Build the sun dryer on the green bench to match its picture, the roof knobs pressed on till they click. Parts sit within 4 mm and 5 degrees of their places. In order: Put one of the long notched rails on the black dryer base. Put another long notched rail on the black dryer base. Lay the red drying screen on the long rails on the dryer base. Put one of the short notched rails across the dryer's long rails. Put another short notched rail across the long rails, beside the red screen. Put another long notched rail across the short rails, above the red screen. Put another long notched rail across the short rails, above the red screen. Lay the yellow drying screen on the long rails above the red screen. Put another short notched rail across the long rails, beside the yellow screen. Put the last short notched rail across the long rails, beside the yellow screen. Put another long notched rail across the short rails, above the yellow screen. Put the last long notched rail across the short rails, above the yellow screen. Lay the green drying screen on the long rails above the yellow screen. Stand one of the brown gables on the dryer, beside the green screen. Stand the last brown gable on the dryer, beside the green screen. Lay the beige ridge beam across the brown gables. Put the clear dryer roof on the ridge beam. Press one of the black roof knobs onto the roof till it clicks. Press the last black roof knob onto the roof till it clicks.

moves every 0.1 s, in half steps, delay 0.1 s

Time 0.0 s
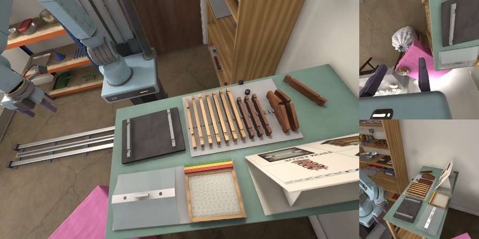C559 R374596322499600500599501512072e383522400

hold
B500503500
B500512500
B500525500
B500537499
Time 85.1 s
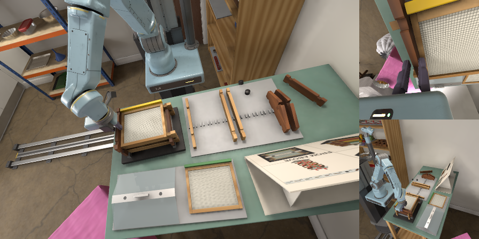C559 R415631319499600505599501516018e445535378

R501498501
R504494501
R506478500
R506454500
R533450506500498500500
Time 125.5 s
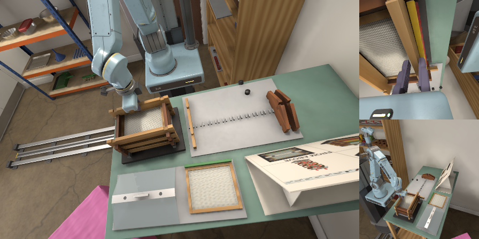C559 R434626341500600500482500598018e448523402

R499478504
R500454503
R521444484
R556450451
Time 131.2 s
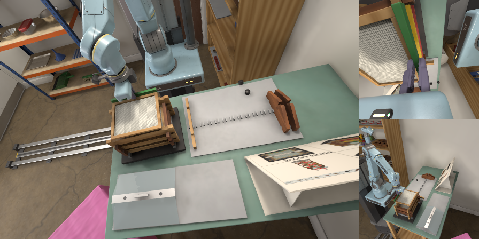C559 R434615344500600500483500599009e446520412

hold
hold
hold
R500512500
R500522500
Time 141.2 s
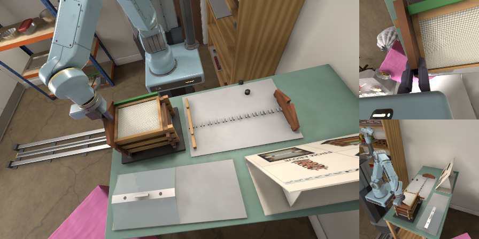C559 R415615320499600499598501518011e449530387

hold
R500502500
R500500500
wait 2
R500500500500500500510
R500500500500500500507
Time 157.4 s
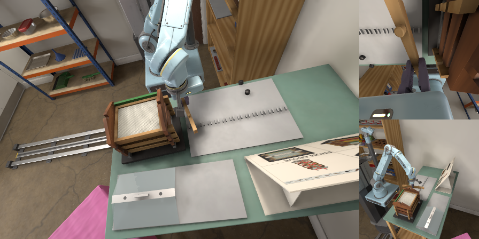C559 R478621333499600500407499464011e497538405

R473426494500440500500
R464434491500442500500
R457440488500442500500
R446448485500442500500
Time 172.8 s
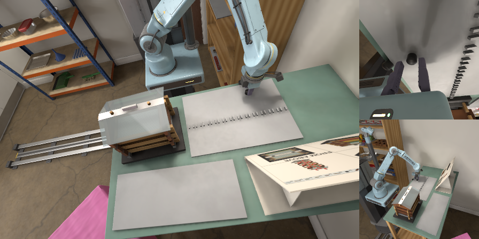C559 R546657360499600499512499401033e516550413

R499512507
hold
R500498500
hold
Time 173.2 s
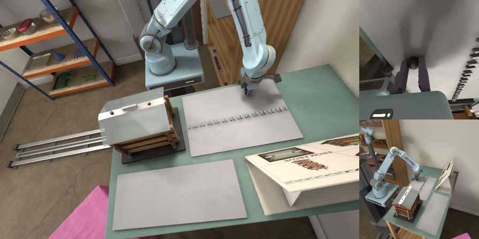C559 R546660362499600499512499401021e517552413

hold
R500498500
R500484500
R494466497
R467446486
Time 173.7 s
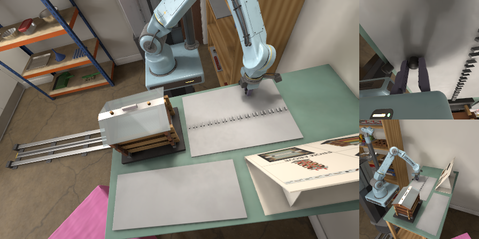C559 R546658362499600499512499401021e516551414

R437436474
R417430466
R409430465500498500500
R405430461
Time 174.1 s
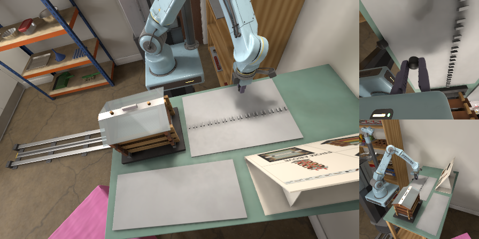C559 R534645357499600499512499401021e506541413

R404432463501498501500
R404434460
R405436461500498500500
R402436459500498500500
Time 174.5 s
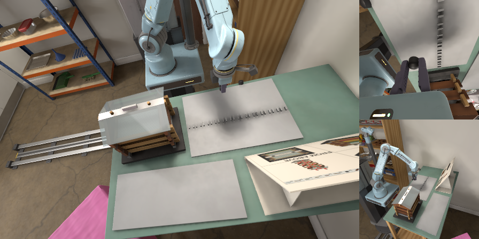C559 R514630348499600499514499401021e490532411

R401436460
R402438459500498503500
R404440460
R402438459500498500500
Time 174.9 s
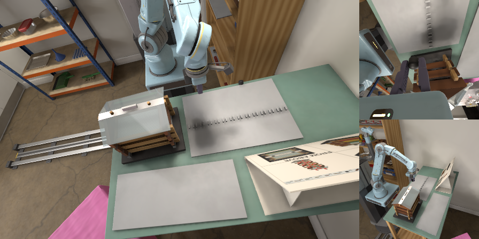C559 R492616340499600499515499401021e476526410

R404442460500498500500
R399444459500498500500e474496487
R402448459
R409458462
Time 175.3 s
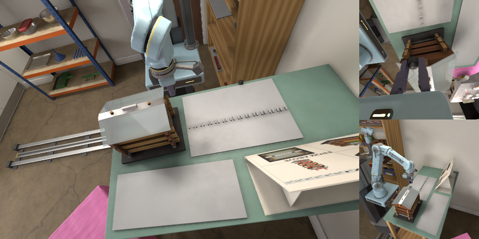C559 R470603330499600500517500401021e467524408

R422474469
R451498479
R477516490
R494518497
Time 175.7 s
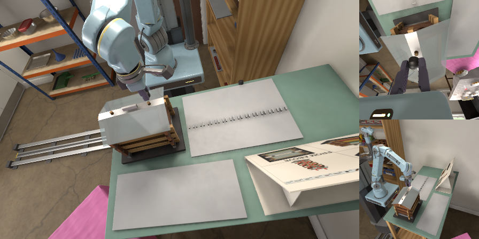C559 R454597324499600500517500401021e464525402

R500510500
hold
hold
hold
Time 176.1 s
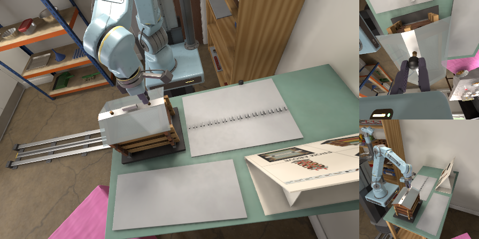C559 R453600323499600500517500401021e465526401

R500512500499498501500
R499524499
R500526500
R499520501
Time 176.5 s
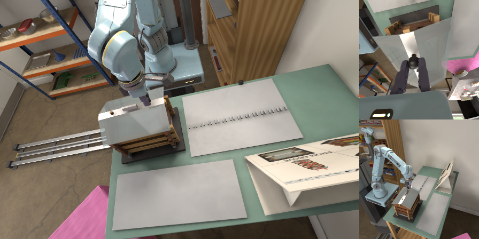C559 R453603323498600499518500402021e465526401

R499516501
R500512500
hold
R500502500
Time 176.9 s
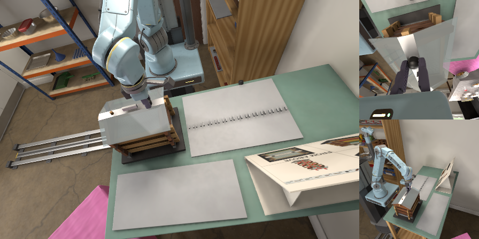C559 R453606323498600499518499402021e466526400

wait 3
R500506500
R500510500
R501514499
R501516499
hold
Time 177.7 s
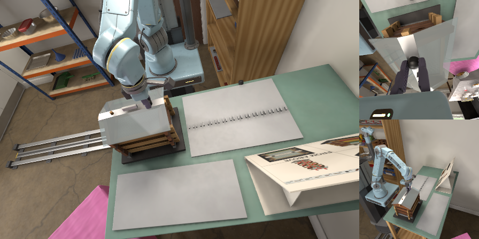C559 R453606323498600499518499402021e466527399

R500514500
R500506500
R500498500
R500494500
R500494500
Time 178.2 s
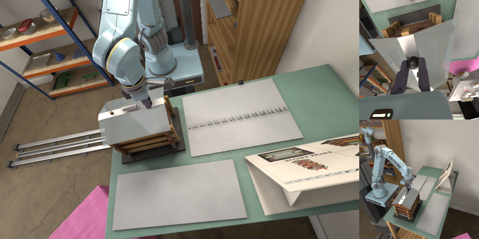C559 R453606323498600499518500402021e466527400

R500494500
hold
hold
hold
hold
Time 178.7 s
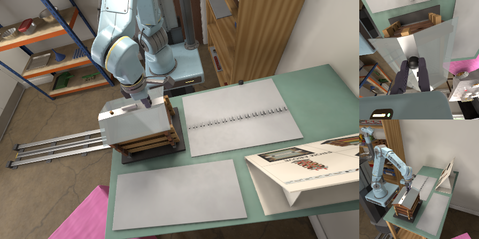C559 R453605323499600499518499402021e466526400

R500504500
R500508500500500500512
hold
hold
hold
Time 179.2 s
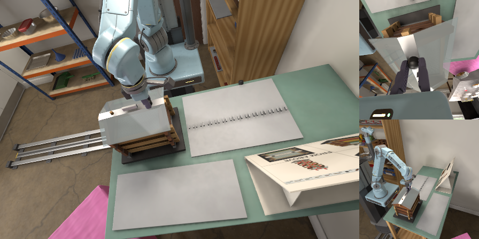C559 R453606323498600499518499402021e466526400

hold
hold
hold
hold
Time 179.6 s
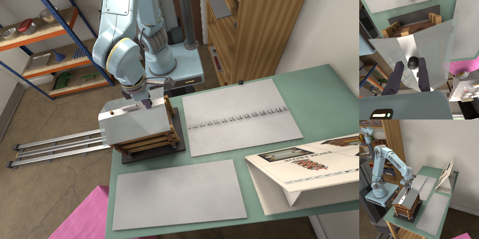C559 R453606323499600499518499402033e466526399

R500500500
R501496496
R501488493
R501468496
R509454505500498500500
R544478529497488500500
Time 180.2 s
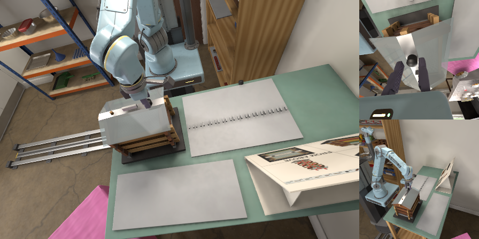C559 R454603322499600499518499402033e466526400

R581516551496474502500
R600536563493462502500
R599542564493454502500
R596546564493452502500
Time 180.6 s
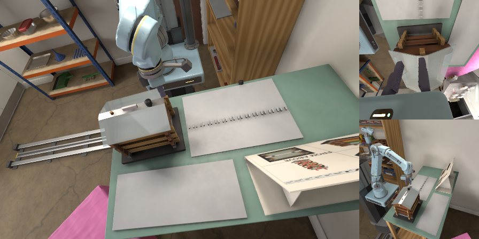C559 R469604332498600496535496406033e463523410

R597548563493450502500
R599548561492450503500
R597550563493452505500
R597552563493452505500
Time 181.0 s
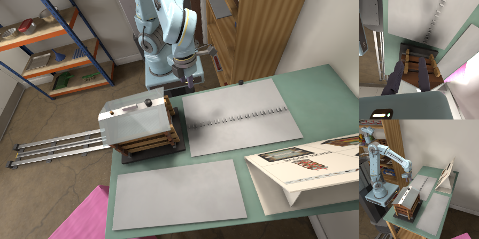C559 R490614346499599489567492426033e464522416

R596552561492450506500e547510514
R596552561492450506500
R596554561493450507500
R594556560493452507500
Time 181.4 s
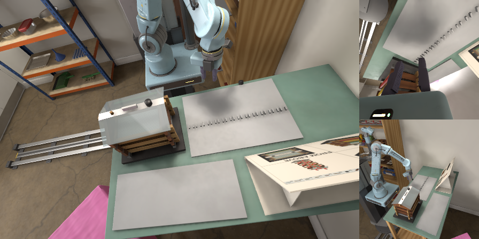C559 R511625359500599483590493456033e473524419

R593556559492452509500
R591558557492452509500
R588560555492454509500
R580560549493462507500
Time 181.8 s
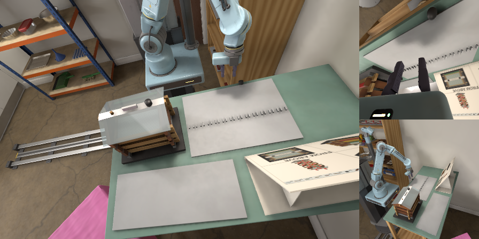C559 R532638373500597478600498492033e489530422

R565558544496474504500
R539548525499486501500
R517536511
R503520500500500500500
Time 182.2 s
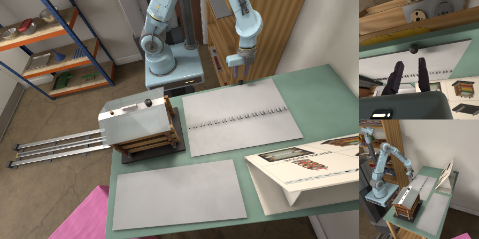C559 R546650382501597474599502514033e503538426

R500510500
hold
hold
hold
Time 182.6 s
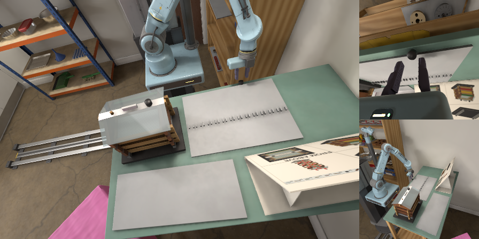C559 R546653382501597474599502514033e506539426

R499506499499500499500
R500514497
R500520497499502499500
R497522494
R494522495500500500500
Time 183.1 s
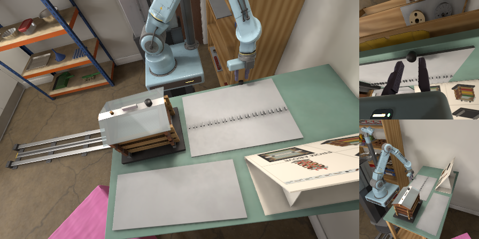C559 R546656381502596473599501513033e507541426

R493520493500500500467
hold
R497504500
hold
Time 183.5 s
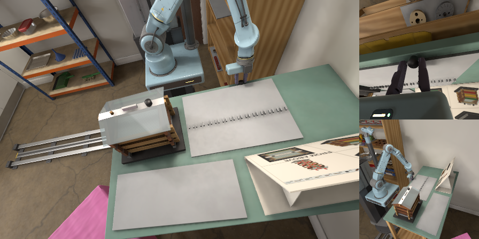C559 R545660380502596473599502513021e510543424

R500500500
hold
R500496500
R500482500
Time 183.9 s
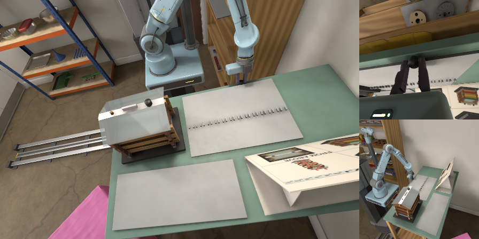C559 R545660380502596473599502513021e510543424

R497460497
R480430489503498500500
R458408480507498501500
R435406470510500501500
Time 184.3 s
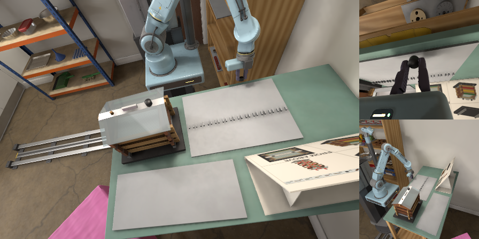C559 R543651379502597474599501514021e502537424

R418416462511500502500
R408426455514498502500
R400430452514498502500
R398438452514500502500
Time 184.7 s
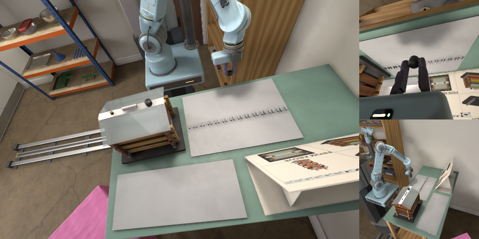C559 R526632371501598482599501514021e480526419

R398444452514500502500
R395446449514498502500
R392450449514498502500
R393452448514500502500
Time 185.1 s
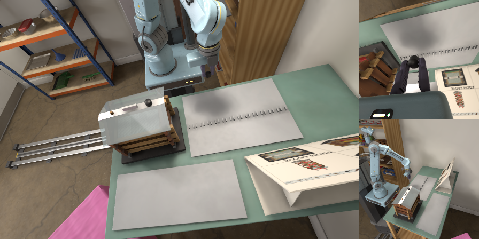C559 R504619360500600493599501515021e463521418

R390454445514500502500
R389456446513500504500
R390460448513498504500
R387462445514498502500
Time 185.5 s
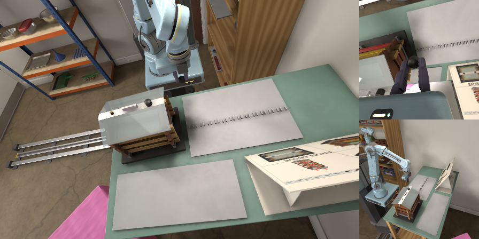C559 R480609349498600503599501516021e456521416

R390466445514500502500e510510457
R390468445514500502500
R390468445513498501500
R383472444513498501500
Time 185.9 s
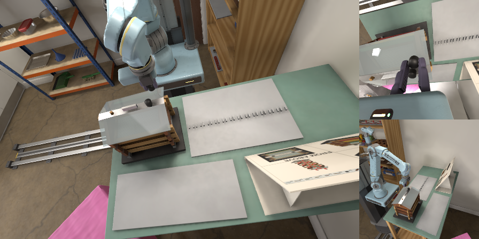C559 R456601337497599514599501516021e457523407

R386478446511500502500
R399486450510500504500
R412496457507500501500
R442512471
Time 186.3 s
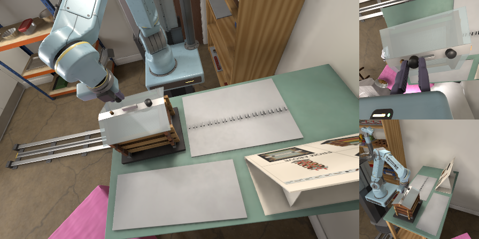C559 R431595325495597523599501517021e455528390

R474522487
R494518497
R500510500
hold
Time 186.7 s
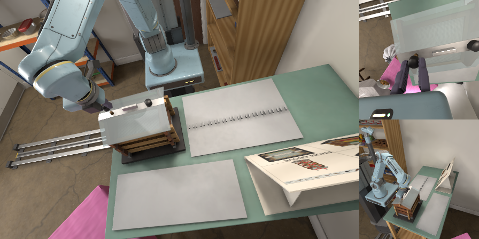C559 R423599321495597525599500517021e453531384

hold
R500512500499498501500
R500524500
R500526500
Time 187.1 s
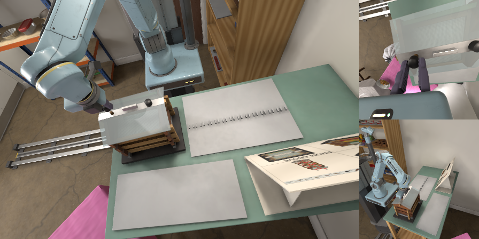C559 R423600321495597524598501517021e454531384

R500520500
R500516500
R500514500
hold
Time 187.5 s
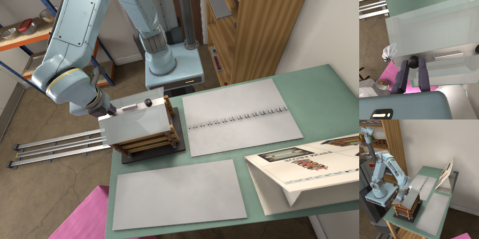C559 R423605321495597524598501518021e454532383

hold
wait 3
R500506500
R500510500
R500512500
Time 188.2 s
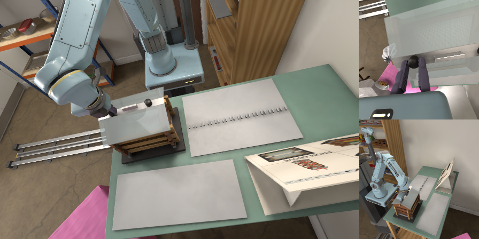C559 R423605321494597524598501518021e454532382

R500516500
hold
hold
R501504501
R501496501
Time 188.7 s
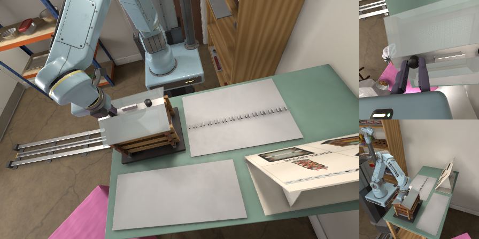C559 R423606321494597524598502518021e454532382

R500494500
R500492500
hold
hold
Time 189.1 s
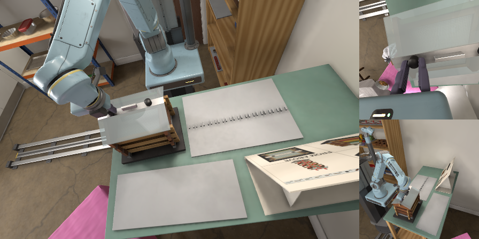C559 R423605321494597524598501518021e454532383

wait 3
R500504500
R500506500500500500512
R500504500
hold
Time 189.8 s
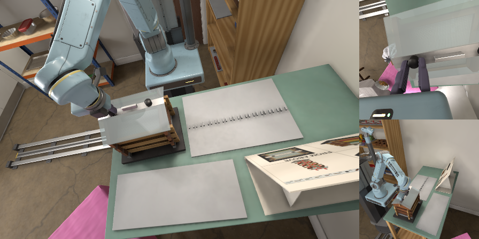C559 R423605321494597524598502518022e454532383

hold
hold
R504498501
R507492501
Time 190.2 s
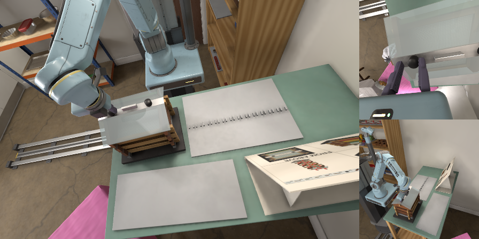C559 R423605321494597524598502518033e454532383

R504480501
R501470501500500500539
R500458500
R500450500e503496508
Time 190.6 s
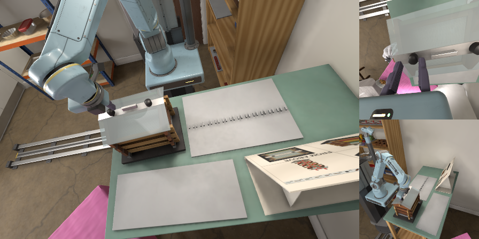C559 R424600322494597524598502518039e454531384

R500450500
R500452500
R500462500
R500474500
